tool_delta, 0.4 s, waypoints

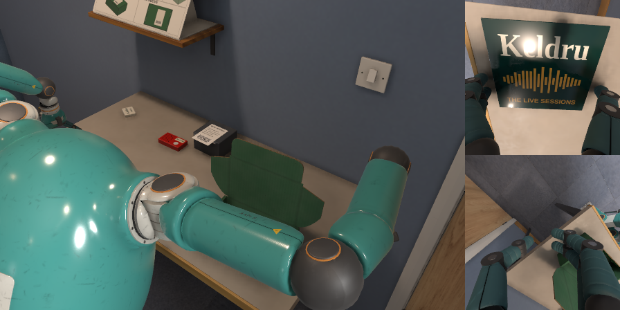R 296 679 561, 1 100 0, -97 1 -23, 28, tips 0 -23 146, 12 22 147, -12 22 146. L -614 863 1175, 0 100 0, 57 0 82, 126, tips 0 89 137, 12 -88 138, -12 -88 138. Base. Camera 871, 1 61 79, 100 -2 0

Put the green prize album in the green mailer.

R500500500500500500501t500500500i500500500m500500500 L500500500t500484509i500514509m500514508
